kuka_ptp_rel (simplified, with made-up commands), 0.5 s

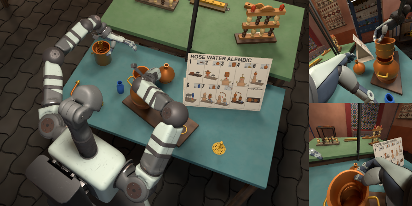R joints 134 4 63 101 50 14 52, 550 85 250, 28 63 -72, 90 -44 -4, 0, tips 12 36 104, 19 46 104, 4 47 104, -10 44 102. L joints 118 42 49 54 24 -76 -69, 573 264 236, -34 -46 -82, -67 73 -14, 81, tips 13 31 89, 18 -110 90, 3 -110 91, -11 -111 88. Torso joints 593. Base. Camera -186 -435 1427, 44 29 -85, 57 -82 1

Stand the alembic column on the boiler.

R: PTP_REL {A1 -0.55, A2 0.25, A3 -0.18, A4 -1.06, A5 -0.41, A6 -1.55, A7 -0.97}
L: PTP_REL {A1 -0.05, A2 -0.04, A3 0.00, A4 -0.07, A5 -0.02, A6 -0.03, A7 0.01}
L: GRIP(80.2)
